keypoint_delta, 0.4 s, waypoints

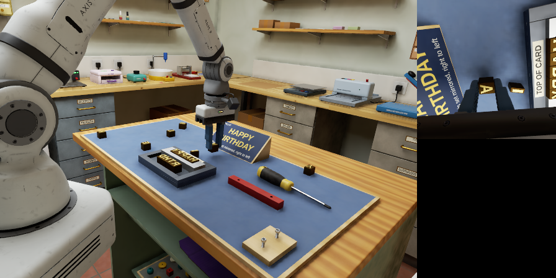R 31 310 827, 0 100 0, -82 0 -57, 25. Base. Camera 360, 2 33 94, 100 -5 0

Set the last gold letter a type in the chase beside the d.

R480470492481501508518500490 B500500500
